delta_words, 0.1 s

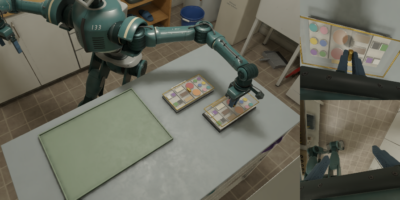R -710 788 943, 0 100 0, -88 0 47, 110. L 388 884 655, -1 100 0, -83 -1 -56, 12. Base. Camera 958, 0 79 61, 100 0 0

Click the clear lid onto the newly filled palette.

R right 0 L right 2 down 2 away 2 tipaway 0 close 5 B500500500
